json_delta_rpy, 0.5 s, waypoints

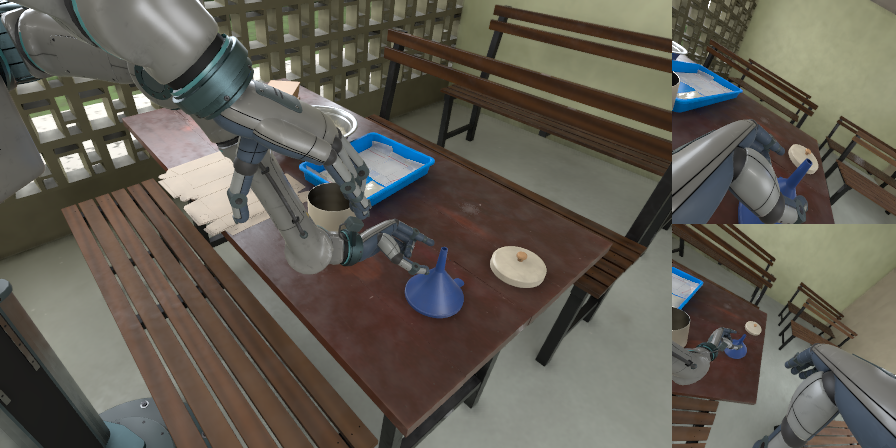R 567 0 382, 0 0 -100, 90 44 0, 93, tips 15 -10 122, 21 103 119, 4 105 123, -13 105 119, -28 101 98. L 721 263 105, 93 -9 -35, -10 -99 -1, 37, tips 15 -9 122, 15 -86 123, 7 -36 87, -9 -31 78, -18 -32 71. Camera 670 -323 624, -15 77 -62, 98 20 1

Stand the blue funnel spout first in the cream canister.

{"right": {"position": {"x": -0.5, "y": -0.1, "z": 0.2}}, "left": {"position": {"x": -0.1, "y": -0.2, "z": -7.1}, "rotation": {"roll": -0.9, "pitch": -1.6, "yaw": 0.9}, "thumb": {"thumb_x": 0.0, "thumb_y": 0.1, "thumb_z": 0.0}, "index": {"index_x": 0.0, "index_y": 1.1, "index_z": 0.1}, "middle": {"middle_x": 0.0, "middle_y": 0.2, "middle_z": 0.0}, "ring": {"ring_x": -0.1, "ring_y": 0.1, "ring_z": -0.5}, "little": {"little_x": 0.7, "little_y": -0.2, "little_z": 0.4}}}
